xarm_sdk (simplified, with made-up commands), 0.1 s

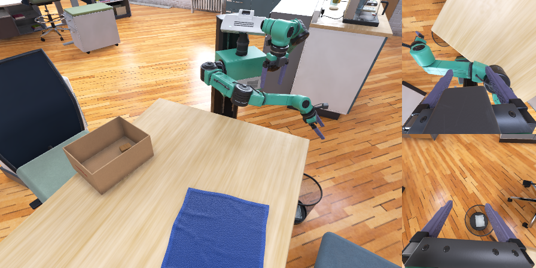R 488 291 726, 29 60 -74, 80 -58 -16, 80. L 390 -25 1019, 0 0 -100, 0 -100 0, 80. Camera 1165 -629 1551, -70 25 -67, 33 94 0
right.set_servo_cartesian([487.8, 291.3, 726.1, -167.8, -40.7, 45.9])
right.set_gripper_position(847)
left.set_servo_cartesian([390.1, -24.7, 1018.9, 179.9, 0.1, 0.1])
left.set_gripper_position(850)

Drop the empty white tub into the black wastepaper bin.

right.set_servo_cartesian([488.2, 289.9, 724.9, -167.7, -40.7, 45.9])
left.set_servo_cartesian([390.0, -24.6, 1018.9, 180.0, 0.1, 0.1])
